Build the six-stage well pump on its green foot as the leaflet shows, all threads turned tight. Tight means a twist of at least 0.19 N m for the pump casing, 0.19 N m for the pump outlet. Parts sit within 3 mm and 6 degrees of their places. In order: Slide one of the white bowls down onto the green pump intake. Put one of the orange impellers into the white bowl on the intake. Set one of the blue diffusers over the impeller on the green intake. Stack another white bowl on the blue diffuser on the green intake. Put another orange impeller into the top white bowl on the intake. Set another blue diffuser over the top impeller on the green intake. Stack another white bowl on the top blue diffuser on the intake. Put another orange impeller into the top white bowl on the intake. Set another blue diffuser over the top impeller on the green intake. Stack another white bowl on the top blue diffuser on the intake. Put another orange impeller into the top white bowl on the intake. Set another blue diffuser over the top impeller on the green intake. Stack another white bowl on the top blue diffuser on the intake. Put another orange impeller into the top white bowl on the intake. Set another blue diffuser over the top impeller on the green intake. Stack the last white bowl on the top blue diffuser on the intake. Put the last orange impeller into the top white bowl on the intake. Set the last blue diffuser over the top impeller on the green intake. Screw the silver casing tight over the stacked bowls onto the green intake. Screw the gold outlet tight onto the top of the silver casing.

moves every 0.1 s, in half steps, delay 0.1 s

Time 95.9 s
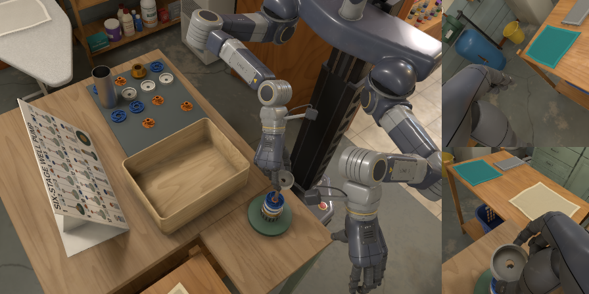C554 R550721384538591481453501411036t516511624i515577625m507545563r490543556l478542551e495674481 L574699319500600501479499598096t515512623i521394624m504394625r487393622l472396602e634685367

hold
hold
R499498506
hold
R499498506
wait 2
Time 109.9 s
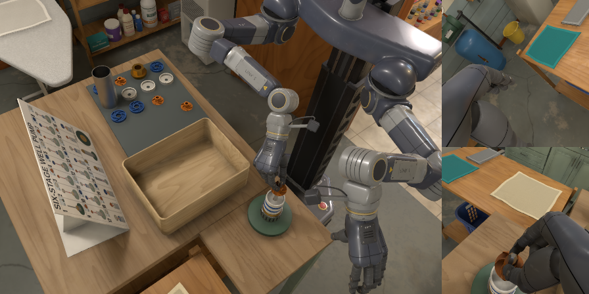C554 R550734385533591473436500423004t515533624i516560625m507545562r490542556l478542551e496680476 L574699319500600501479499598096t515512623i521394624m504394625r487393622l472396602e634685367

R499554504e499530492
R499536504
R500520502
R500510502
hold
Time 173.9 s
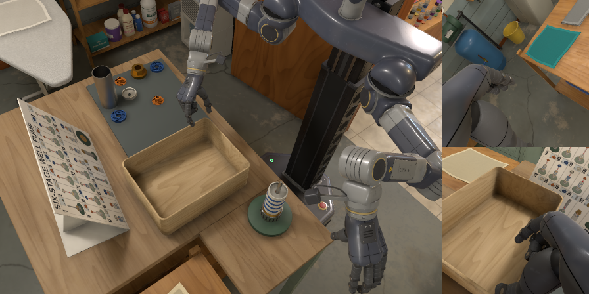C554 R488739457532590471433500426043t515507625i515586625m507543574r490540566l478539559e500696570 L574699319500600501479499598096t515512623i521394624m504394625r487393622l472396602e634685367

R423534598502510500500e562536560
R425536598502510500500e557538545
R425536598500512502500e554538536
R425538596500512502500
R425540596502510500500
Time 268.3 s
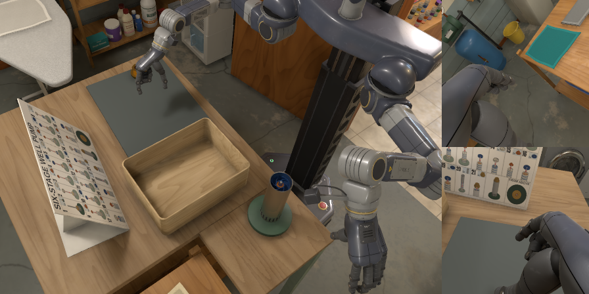C554 R447745493515590459406500466050t515503625i515591626m506544574r490540566l479539559e517711583 L573699319500600501479500598096t515512623i521394624m504394625r487393622l472396602e634685367

R456526616e532526512
R458526616e523524506
R460526617e512522500
R463526613e507518497
R467524602e497510495
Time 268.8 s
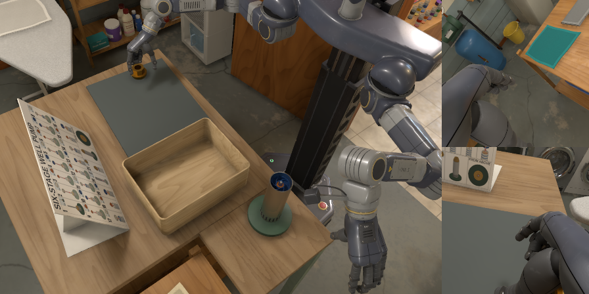C554 R435752523515590459406500466050t515503625i515591626m506544574r490540566l479539559e523717584 L573699319500600500479500598096t515512623i521394624m504394625r487393622l472396602e634685367

R473520580e491504494
R479516559e487504492
R487512538e489500494
R492506521
R498502510
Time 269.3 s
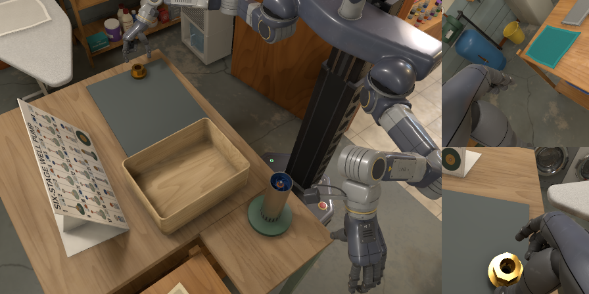C554 R428758543515590459406500466050t515503625i515591626m506544574r490540566l479539559e521718583 L573699320500600500479500598096t515512623i521394624m504394625r487393622l472396602e634685367

hold
R502498500
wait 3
R502496498
R503496496
hold
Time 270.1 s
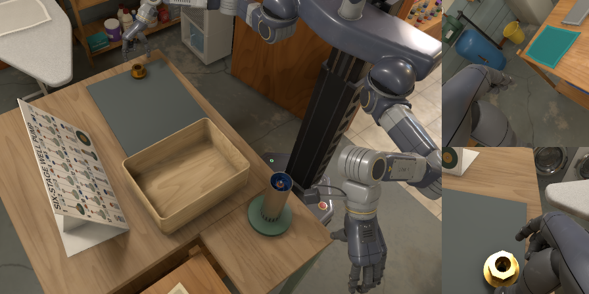C554 R427758544515590460406500466050t515503625i515591626m506544574r490540566l479539559e521718582 L573699319500600500479500598096t515512623i521394624m504394625r487393622l472396602e634685367

hold
hold
R503506496t500504500i500497500
R502516490500498502500
R502528488
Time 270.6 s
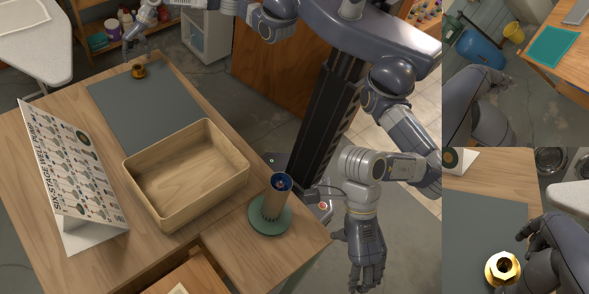C554 R427760542515590460406500466046t515505625i515589626m506544574r490540566l479539559e521720582 L573699320500600500479500598096t515512623i521394624m504394625r487393622l472396602e634685367

R502534490t500504500i500497500
R501534494
R502532498t500503500i500497500
R502524500i500497500
R502516500t500503500e496502497
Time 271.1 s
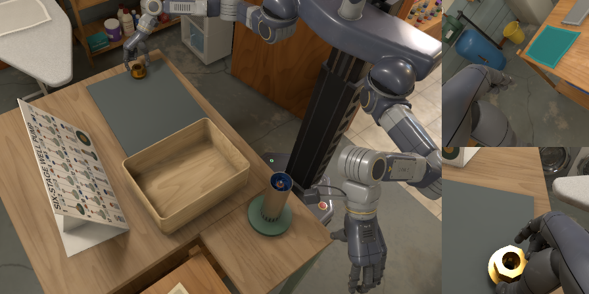C554 R427769541514590460406500465040t515510625i515585626m506544574r490540566l479539559e521725580 L573699319500600500479500598096t515512623i521394624m504394625r487393622l472396602e634685367

R502508500t501513499i501488499m500500498r500501498l500500498
Rt500503500i500496500m500499500r499500500l500501500
Rt500497500i500502500m500500501r500500501l500500501
Ri500506500
hold
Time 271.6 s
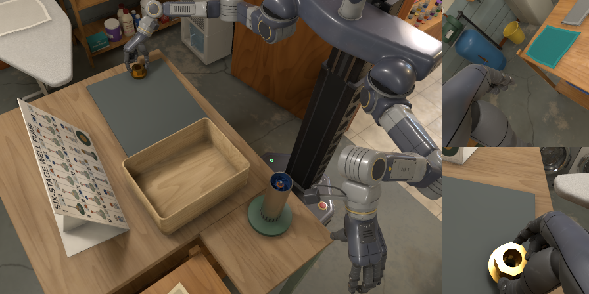C554 R427770541514590460406500465036t515512624i515582626m506543574r490540566l479539560e521724580 L573699319500600500479500598096t515512623i521394624m504394625r487393622l472396602e634685367

Rt500504500i500495500
Rt500513500i500488500
Ri500488500
Rt500503500i500498500m500500499r500500499
Rt501506499i501493499m500500498r500500498l500500498
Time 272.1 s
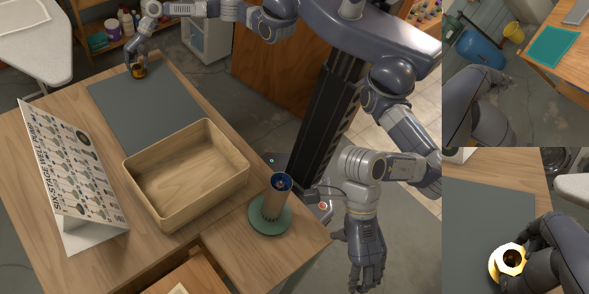C554 R427770541514590460406499465027t515518625i515577626m506544574r490540566l479539560e521724580 L573699319500600500479500598096t515512623i521394624m504394625r487393622l472396602e634685367

Rt501513497i501486497m500500497r500500497l501500497
R502496498t501515497i501484497m500500497r500500497
R507486495t501518496i502481496m500500497r500500497l501501497
R512474490m500500497r500500497
R523460474500498500500m500500497r500500497l500500498
R539446454500496500500t503518496m500500497r500500497l500500498
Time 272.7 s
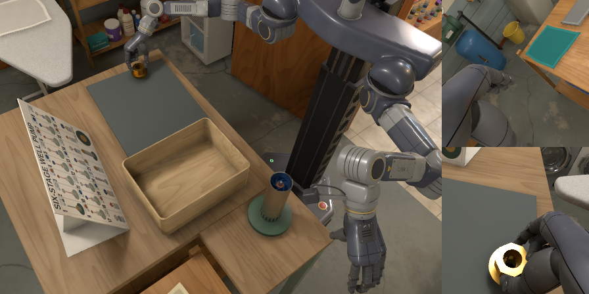C554 R429767539515590460406500465025t514520624i515575625m506544569r491540561l479540555e522724581 L573699320500600500479500598096t515512623i521394624m504394625r487393622l472396602e634685367

R557440433500494500500e525478521
R568440417500492500500m500500497r499501497l500501498e525476521
R574444406500490500500e518478515
R577448402500486500500m500500497l500501498e506480509
R579450403498484500500e499478506
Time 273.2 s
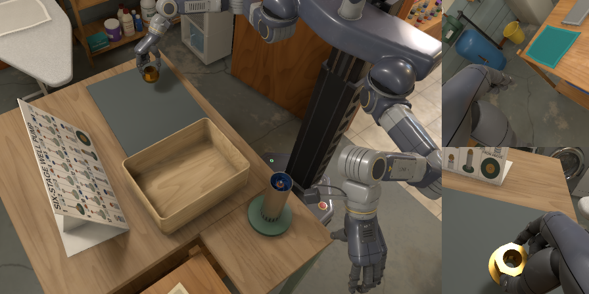C554 R445753518517591462409500458025t514520624i515575625m506544565r490541557l479541552e528719586 L573699320500600500479500598096t515512623i521394624m504394625r487393622l472396602e634685367

R579450403498484500500m500501498r500501499l500501499e489478502
R579452403500484500500e480472500
R579454401500484500500e467470494
R579454401498484500500r500502499e458470486
R579454401498484500500e447466478
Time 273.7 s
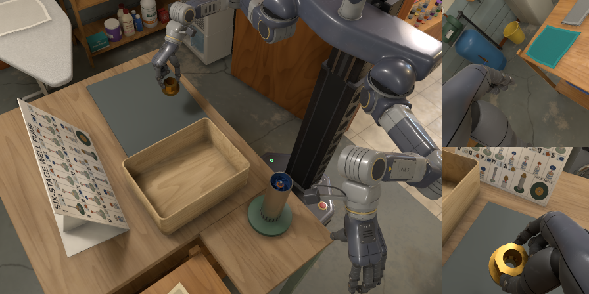C554 R469740488523591465417500444025t514520624i515575625m506545563r490542556l478542551e522710585 L573699319500600500479500598096t515512623i521394624m504394625r487393622l472396602e634685367

R579456401498484500500e437460468
R579456401500484500500e426456458
R579456403500484500500e421454445
R579458403498484500500e419452432
R579458403498484500500e421448418
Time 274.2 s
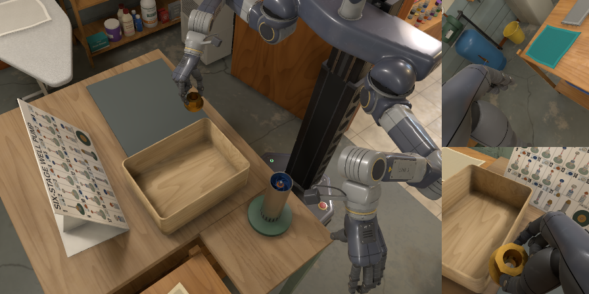C554 R491729460528591469427500432025t514520624i515575625m506545563r490543556l478542551e502697572 L573699319500600500479500598096t515512623i521394624m504394625r487393622l472396602e634685367

R579456401498484500500e423448398
R579458401498486500500e432446386
R579460401500486500500e439456377
R579460401500484500500e448480362
R579462401498484500500e463486361
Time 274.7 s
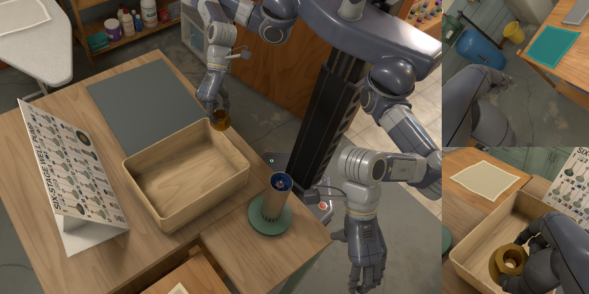C554 R512718433533591474438500422025t514520624i515575625m506545563r490543556l478542551e484685540 L573699319500600500479500598096t515512623i521394624m504394625r487393622l472396602e634685367

R581466401498484500500e483470363
R583470401498486500500e499466364
R584474399498486500500e512472366
R582480399500488500500e524478370
R579488405500490500500e535486376
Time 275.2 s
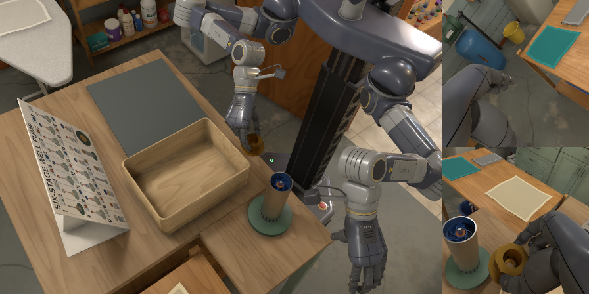C554 R535712404536591479449500414025t514520624i515575625m506545563r490543556l478542551e485678502 L574699319500600500479500598096t515512623i521394624m504394625r487393622l472396602e634685367

R573496412498492500500e541494390
R558506429498494500500e536502415
R542512449e530506438
R526510470e521504461
R513506484
